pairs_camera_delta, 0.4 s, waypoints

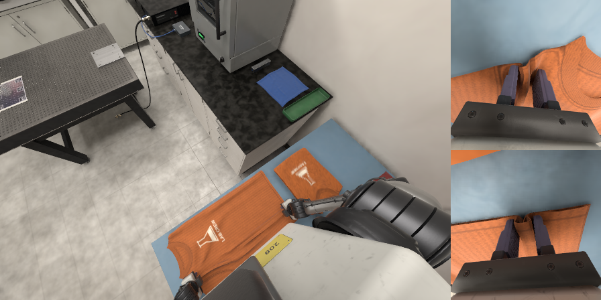R 354 345 878, 0 36 93, 56 77 -30, 26. L -152 656 758, 0 36 93, -56 -77 30, 26. Base. Head -35 69. Camera 958, 0 -36 -93

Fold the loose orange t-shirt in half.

R: position x=-4 y=-5 z=+6 rotation rx=+0.0 ry=-0.2 rz=+0.1 grip=-9 | L: position x=-4 y=-4 z=+5 rotation rx=-0.1 ry=+0.0 rz=+0.0 grip=-9 | base forward=+0 left=+0 turn_left=+0.0
